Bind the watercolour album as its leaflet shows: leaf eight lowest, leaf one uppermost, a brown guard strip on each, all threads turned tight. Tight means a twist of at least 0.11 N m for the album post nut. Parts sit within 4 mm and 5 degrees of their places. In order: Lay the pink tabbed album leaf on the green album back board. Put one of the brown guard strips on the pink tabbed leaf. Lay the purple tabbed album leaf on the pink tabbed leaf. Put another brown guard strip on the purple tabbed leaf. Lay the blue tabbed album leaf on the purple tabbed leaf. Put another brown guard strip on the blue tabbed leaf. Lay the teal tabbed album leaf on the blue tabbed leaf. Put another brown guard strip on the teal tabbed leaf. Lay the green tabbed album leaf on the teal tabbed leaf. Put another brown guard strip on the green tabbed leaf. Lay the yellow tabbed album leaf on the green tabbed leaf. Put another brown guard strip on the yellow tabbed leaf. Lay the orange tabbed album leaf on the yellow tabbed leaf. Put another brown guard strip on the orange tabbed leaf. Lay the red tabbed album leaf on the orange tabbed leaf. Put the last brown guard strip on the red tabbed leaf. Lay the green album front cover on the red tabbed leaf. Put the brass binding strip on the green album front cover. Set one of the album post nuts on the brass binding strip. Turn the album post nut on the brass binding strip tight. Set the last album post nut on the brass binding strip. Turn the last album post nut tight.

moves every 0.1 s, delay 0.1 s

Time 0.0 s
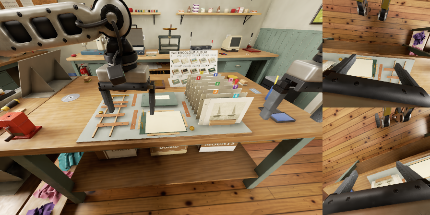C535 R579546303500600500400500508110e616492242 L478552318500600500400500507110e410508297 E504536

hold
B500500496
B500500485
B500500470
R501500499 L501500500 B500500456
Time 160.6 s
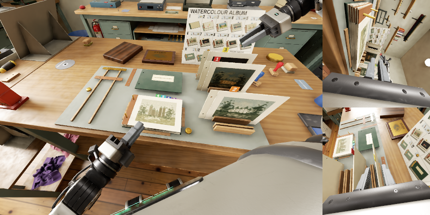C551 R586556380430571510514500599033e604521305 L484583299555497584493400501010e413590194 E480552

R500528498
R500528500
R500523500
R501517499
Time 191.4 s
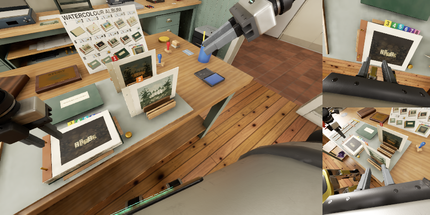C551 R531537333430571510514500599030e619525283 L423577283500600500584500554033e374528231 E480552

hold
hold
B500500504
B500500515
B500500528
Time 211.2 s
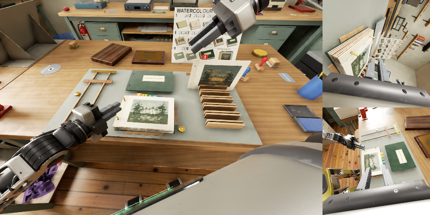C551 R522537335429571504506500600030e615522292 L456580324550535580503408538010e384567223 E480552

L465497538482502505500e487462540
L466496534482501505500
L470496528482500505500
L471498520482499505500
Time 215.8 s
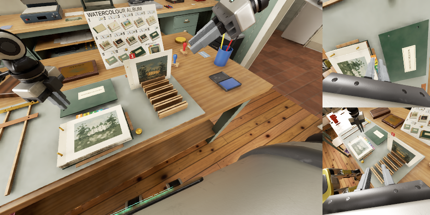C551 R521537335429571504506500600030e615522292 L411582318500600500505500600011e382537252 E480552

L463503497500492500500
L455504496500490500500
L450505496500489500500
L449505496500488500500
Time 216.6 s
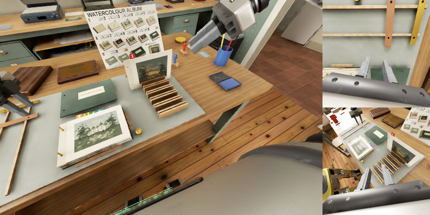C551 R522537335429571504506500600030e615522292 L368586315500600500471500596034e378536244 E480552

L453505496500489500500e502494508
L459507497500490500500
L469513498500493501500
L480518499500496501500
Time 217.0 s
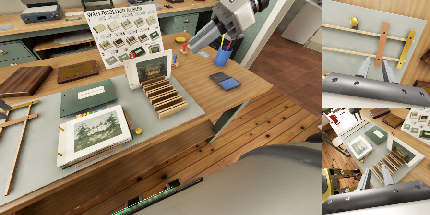C551 R522537335429571504506500600030e615522292 L351588313501600500458501591034e380535248 E480552

L490520500500498501500
L497517500
L500509500
hold
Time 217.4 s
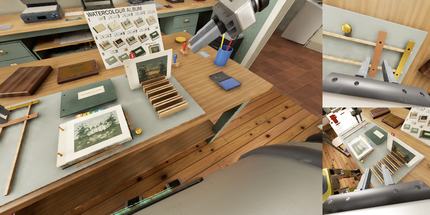C551 R522537335429571504506500600030e615522292 L347596313500600499456501590034e381538250 E480552

hold
hold
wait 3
L500505501
L500509501
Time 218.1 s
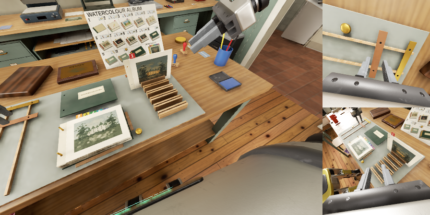C551 R521537335429571504506500600030e615522292 L347597313500600500456500590034e381538250 E480552

L500512501
L500511501
L500510500
L500508500
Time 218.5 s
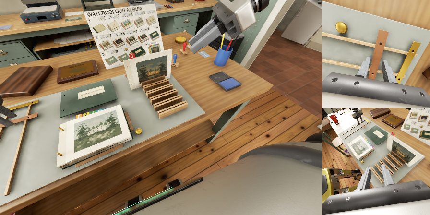C551 R521537335429571504506500600030e615522292 L347601313500600500456500590034e382540251 E480552

L500505500
hold
hold
hold
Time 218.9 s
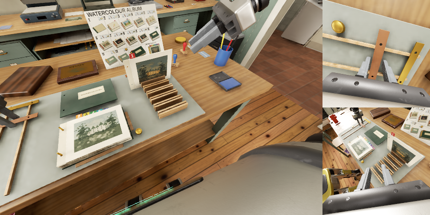C551 R522537335429571504506500600030e615522292 L347603313500600500456500590034e382541251 E480552

L500500500500500500466
hold
hold
hold
L500494500
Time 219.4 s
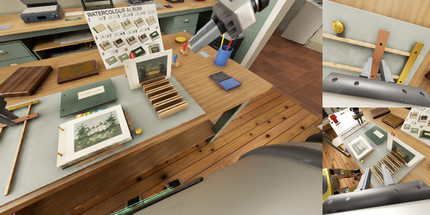C551 R522537335429571504506500600030e615522292 L347603313500600500456500590023e382541251 E480552

L500485500
L504477498500502500500
L509473496500507500500
L516477493500512500500
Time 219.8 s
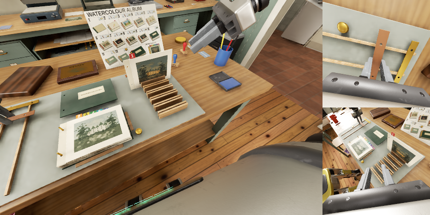C551 R522537335429571504506500600030e615522292 L349594312500600500460500592023e380537247 E480552

L522487491500516499500
L525495489500518499500
L525497489500518499500
L525498489500519500500e494496482
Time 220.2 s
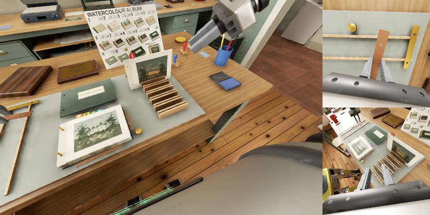C551 R522537335429571504506500600030e615522292 L358590309500600500482500598023e376537238 E480552

L526498490500519500500
L526497490500518499500
L525497489500518499500
L525497490500519500500
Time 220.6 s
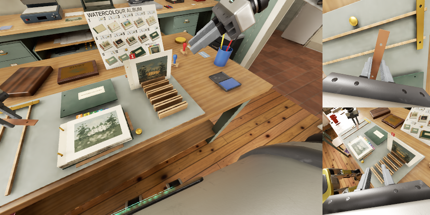C551 R521537335429571504506500600030e615522292 L371589303500600500514500599023e374536231 E480552

L525497490500519500500
L525497489499518499500
L525497489499518499500
L525497490500519500500
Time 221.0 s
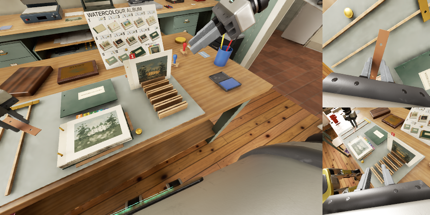C551 R522537335429571504506500600030e615522292 L381588299500600500539500592023e373536227 E480552

L525497490500519500500
L525497489500518500500
L525497489500518499500
L525497490500519499500
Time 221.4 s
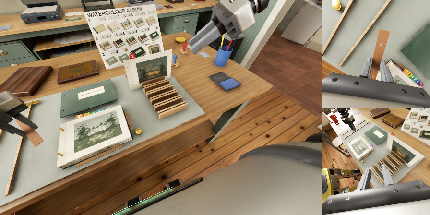C551 R522537335429571504506500600030e615522292 L393586294500600500566500575023e373536225 E480552

L525497490500519500500
L524498490500518500500
L523498490500516500500
L520501492499514500500
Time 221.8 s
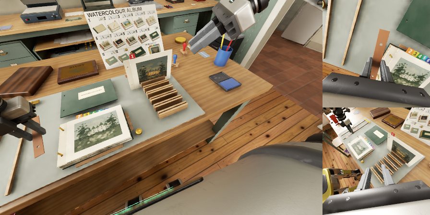C551 R521537335429571504506500600030e615522292 L404585289499600501584500554023e373536224 E480552

L515507494499511499500
L510512496500507499500
L505514498500504500500
L501511499
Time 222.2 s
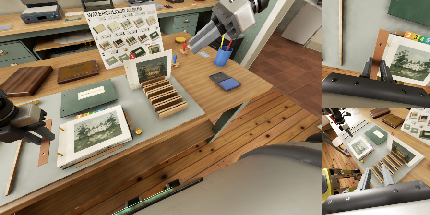C551 R522537335429571504506500600030e615522292 L409590287500600500590500543023e373537225 E480552

hold
L500501500
hold
hold
hold
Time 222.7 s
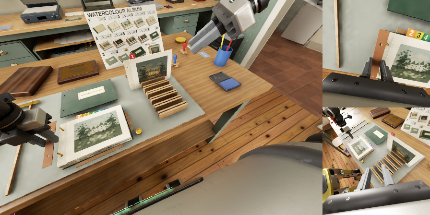C551 R522537335429571504506500600030e615522292 L409591287500600500590500543023e373538225 E480552

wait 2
L501500501
L503500502e500496504
L504500503e500497505
L504501503
L505501502
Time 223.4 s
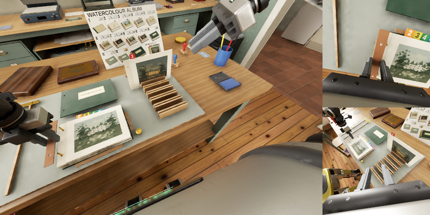C551 R522537335429571504506500600030e615522292 L410591288500600500590500543023e373537227 E480552

L505501502
L504501503
L504501503
L504502502
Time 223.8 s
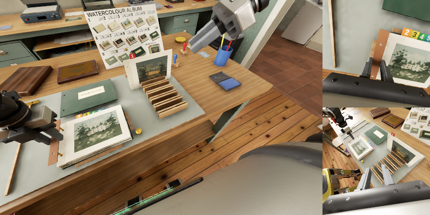C551 R522537335429571504506500600030e615522292 L412591289500600500590500543023e374538229 E480552

L502504501
L501505500
L500505500
L500505500
